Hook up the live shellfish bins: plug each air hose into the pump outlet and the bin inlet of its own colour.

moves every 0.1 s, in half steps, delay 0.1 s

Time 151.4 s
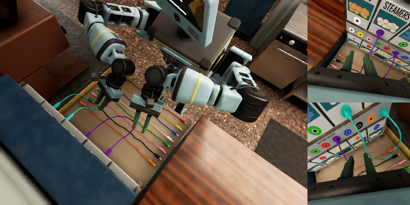C563 R449675332442571459447506585028e437626418 L498658300476569432405498531028e583618309

R511514605504538500500e499482522 L595518555503462499500
R510514607504538500500 L595524552501464498500e513482510
R506516605504538500500 L590542545501464498500e506490506
R504522601503538499500 L577564535501462498500
R498538596503538499500 L558586520501462498500
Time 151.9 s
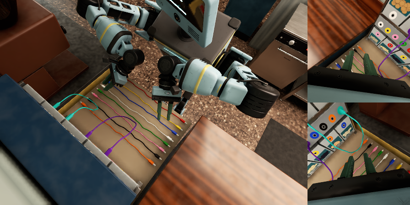C563 R451679360432571482479505598028e436623425 L521668312500570428400497498028e585616310

R489556586504536500500 L540598507501464498500e462534490
R482574571504536500500 L531604499501464498500e455522502
R480582555504536500500e493526489 L527604497501464498500e454526499
R476588546504536500500e499520481 L525604496502464501500e457546491
R473590540503536499500e495532481 L522604494502466501500e457546494
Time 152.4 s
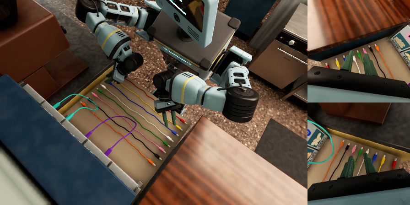C563 R446698378430571507512502599028e433629424 L530695313524570433407499465028e574625308

R465588528503536499500 L519604488500466500500e456540500
R456582512503536499500 L509596480500466500500e461552496
R446564485503536499500 L488580461503466499500e471558490
R440542456502534501500 L468558440503466499500e474556492
R439522437502532501500 L452532426500468500500e468544503
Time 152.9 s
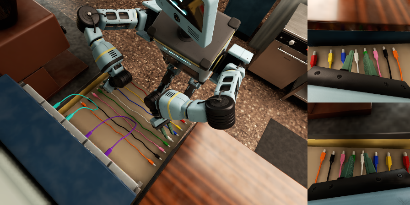C563 R433717378437571531544501590028e431642418 L529718304545571445423500436028e564638307

R440508428500530500500 L444510421500470500500
R442500425501524498500 L438500420500476500500
R442500425501516498500 L437498422500482500500
R446500430500508500500 L441498427499490502500
R453500438 L449496436
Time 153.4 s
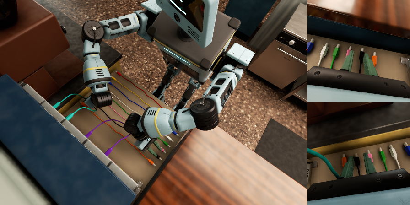C563 R417718358445571544562499579028e437649404 L514720283556571456438500421028e553649311

R466498455 L461496455
R481498473 L475498472500502500500
R491498488
L496498495
hold
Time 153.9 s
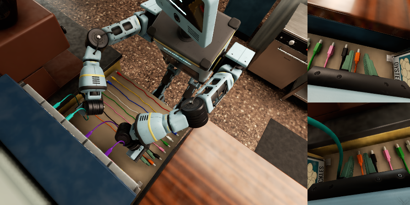C563 R412718352444571543561500579028e441652400 L508720276555571456438500421028e548654314

hold
hold
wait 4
R500504500 L501504503
R500510500 L501510503
R500518500 L499516502
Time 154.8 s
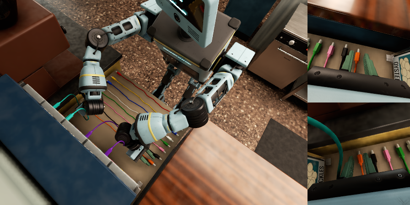C563 R412718352444571543561500579028e441652400 L508721276555571456438500422028e548654314

R500520500500502500500 L500520500
R500520500 L500520500
R500516500 L500516500
R500512500 L500510500
R499506502 L500506500
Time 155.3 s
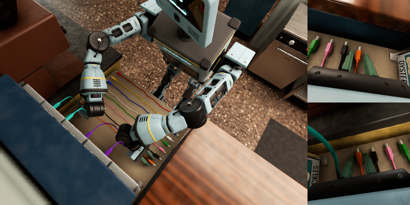C563 R412723351444571544562500579028e441655399 L508725276555571456438500422028e548657314

hold
R500500500
R500500500500500500472 L500500500500500500472
hold
R500500500
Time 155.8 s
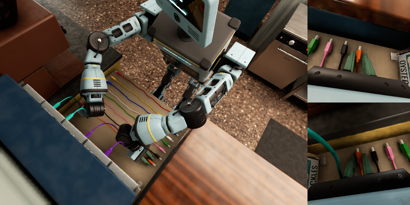C563 R412723352444571544561500579014e441656399 L508725276555571456438500422014e548657314

hold
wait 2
R502488501500498500500 L501486503500502500500
R505474503500496500500 L504470509501504503500
R518456513500490500500 L515452527500508504500
R530448524500486500500 L525444545499514506500
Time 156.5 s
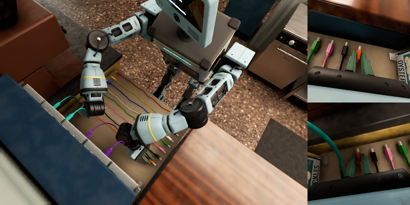C563 R413720352443571542560500580014e439651401 L508721278553571455436499423014e551651312

R538450534500480500500 L535448559499518509500
R543460541500478500500 L542460568501522510500
R546468548500474500500e481454549 L543470573500526512500
R552472551500472500500e485458547 L546472580499528513500
R556474555500470500500e487462546 L539466585499528513500
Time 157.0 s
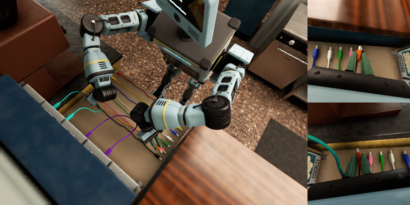C563 R424709363435570529541500591014e434638414 L518710295536575444422491438014e568633307

R558472556500470500500 L526456587499530513500
R555462553500470500500 L503444583499530513500
R550450545503468499500 L482434575499530513500
R543436534503468499500 L459426564499532513500
R534422522500468500500 L442424552498534515500
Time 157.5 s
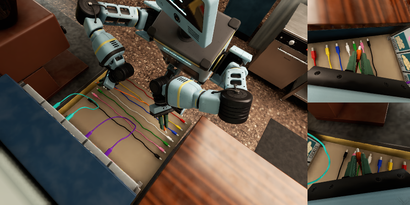C563 R439698377429570509513500599014e432628427 L521695317509577436410479463014e573621310

R519414507500466500500e505452559 L432424542498532515500
R507410495500466500500e506456561 L426426536498532515500
R496408486500466500500e504466565 L419432532498534515500
R487410479500466500500e493492561 L416442530497534517500e485502505
R478416471500466500500e484516548 L410454529497534517500e476520498
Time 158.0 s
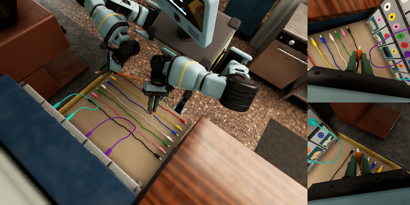C563 R442675377430570487481500598014e432619443 L501675328478575437406466492014e571615315

R470422460500466500500e480528535 L403466527498534515500e471520502
R465438445499466502500e486526517 L397480526498534515500
R462454434499466502500e484532500 L392492523497534517500
R459474423499466502500 L389506517497534517500
R458494420499466502500 L389520508498534515500
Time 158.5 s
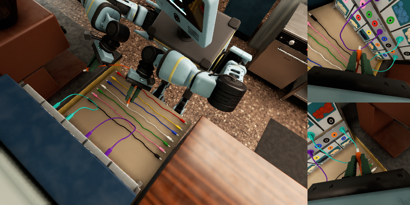C563 R434657363437570466452499588014e428627447 L474669335449568447414453521014e562621317

R460512421499466502500 L396534493498532515500
R462526425499468502500 L404546479498532515500
R467542430500470500500 L413558466497530512500
R470554436500472500500 L420564458497528512500
R471560442497476501500 L425566454498522511500
